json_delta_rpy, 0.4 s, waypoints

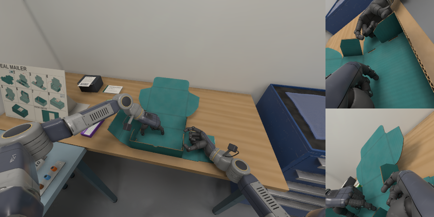R 459 -101 63, 19 98 -6, 98 -20 -4, 51, tips 23 -2 112, 15 83 117, 6 44 74, -10 41 66, -21 39 59. L 512 47 15, 0 0 -100, -3 100 0, 58, tips 14 3 124, 15 -97 125, 6 -44 73, -10 -41 65, -21 -40 58. Base. Camera 110 -2 587, 71 0 -70, -1 -100 0

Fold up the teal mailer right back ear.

{"right": {"position": {"x": 2.4, "y": 0.6, "z": -1.0}, "rotation": {"roll": -0.1, "pitch": -0.2, "yaw": 0.0}, "grip": 0.54, "thumb": {"thumb_x": -14.0, "thumb_y": -2.7, "thumb_z": -1.2}, "index": {"index_x": 0.1, "index_y": 2.1, "index_z": 1.4}, "middle": {"middle_x": 0.0, "middle_y": 0.0, "middle_z": 0.1}, "ring": {"ring_x": -0.3, "ring_y": 0.5, "ring_z": -0.3}, "little": {"little_x": 0.4, "little_y": 0.0, "little_z": 0.0}}, "left": {"position": {"x": 2.2, "y": 0.2, "z": -1.7}, "rotation": {"roll": -0.2, "pitch": 0.0, "yaw": 0.0}, "grip": 0.56, "thumb": {"thumb_x": 1.1, "thumb_y": -2.4, "thumb_z": 0.4}, "index": {"index_x": 0.0, "index_y": 3.2, "index_z": 0.7}, "middle": {"middle_x": 0.0, "middle_y": -0.1, "middle_z": -0.5}, "ring": {"ring_x": 0.0, "ring_y": 0.0, "ring_z": 0.1}, "little": {"little_x": 0.3, "little_y": 0.0, "little_z": -0.3}}, "base": {"forward": -0.1, "left": 0.0, "turn_left": 0.0}}
